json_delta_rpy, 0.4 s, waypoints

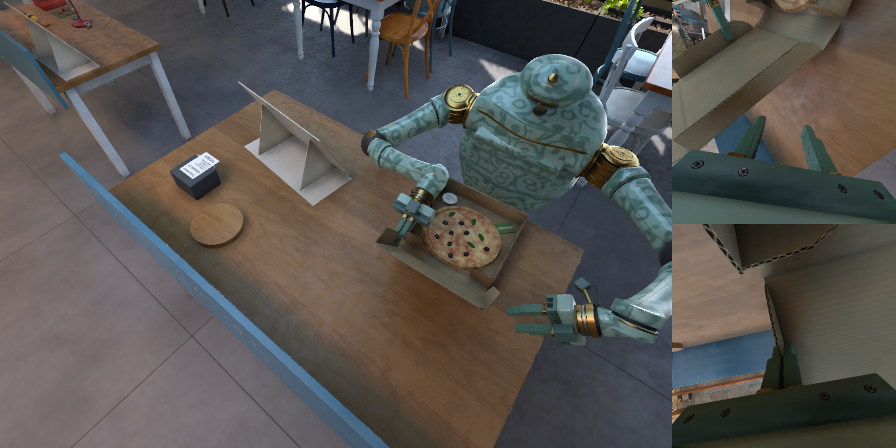R 659 -131 111, 90 3 -44, -4 100 0, 2. L 700 222 151, 28 -73 -63, -2 65 -76, 50. Base. Camera 1199 83 924, -46 -37 -80, -63 78 0

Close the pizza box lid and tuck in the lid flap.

{"right": {"position": {"x": -19.4, "y": -0.1, "z": 8.5}, "rotation": {"roll": 0.1, "pitch": -9.9, "yaw": 0.6}, "grip": 0.00}, "left": {"position": {"x": 16.6, "y": -0.9, "z": 12.0}, "rotation": {"roll": -3.5, "pitch": 0.0, "yaw": 0.0}}, "base": {"forward": 0.0, "left": 0.1, "turn_left": 0.0}}
